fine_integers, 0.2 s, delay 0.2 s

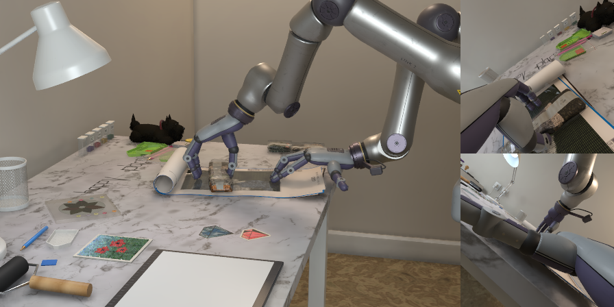R 474 265 717, 42 37 -83, 61 56 56, 101, tips 134 1 35, 29 118 136, 5 119 137, -18 116 134. L 627 396 762, 1 0 -100, -77 -64 0, 59, tips 16 -13 137, 26 -88 138, 5 -89 138, -15 -89 134. Camera -645 1591 1284, 69 -68 -26, -70 -71 0
47380,26526,71667,11346,25543,7813,10080,13406,99,3485,2869,11769,13624,550,11887,13693,-1763,11585,13385,62668,39588,76152,-28449,13274,-104,5867,1631,-1333,13651,2584,-8817,13828,550,-8882,13789,-1520,-8906,13370

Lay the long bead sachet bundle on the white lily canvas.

47297,26421,71152,11416,25715,7512,9793,13406,96,3477,2838,11469,13733,550,11575,13786,-1762,11577,13388,62524,39420,76960,-26510,12373,-1549,5809,1640,-1392,13656,2636,-8819,13745,550,-8856,13738,-1516,-8866,13366
